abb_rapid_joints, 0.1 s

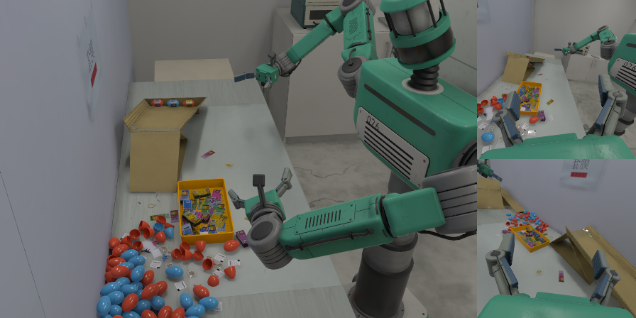R joints 55 130 79 114 35 -59 40, 256 -604 269, 88 47 -7, 47 -88 -1, 116. L joints 117 26 39 85 40 -70 82, 512 59 353, -31 -95 -7, -88 26 41, 116. Torso joints 297. Base. Camera 895 848 995, -32 -77 -55, -93 37 2
T_ROB_R: MoveAbsJ [55.0,129.9,78.9,113.9,35.2,-59.0,40.5], vmax, fine, tool0;
T_ROB_R: g_MoveTo 116.0;
T_ROB_L: MoveAbsJ [117.5,25.8,39.5,85.3,40.1,-70.4,82.1], vmax, fine, tool0;
T_ROB_L: g_MoveTo 116.0;
Set_torso [297.2];
Set_base [0.0,0.0,0.0];

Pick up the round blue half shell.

T_ROB_R: MoveAbsJ [54.9,129.9,78.9,113.9,35.1,-59.1,40.5], vmax, fine, tool0;
T_ROB_L: MoveAbsJ [117.6,25.8,39.5,85.4,40.1,-70.3,82.1], vmax, fine, tool0;
Set_base [26.9,25.1,-1.6];
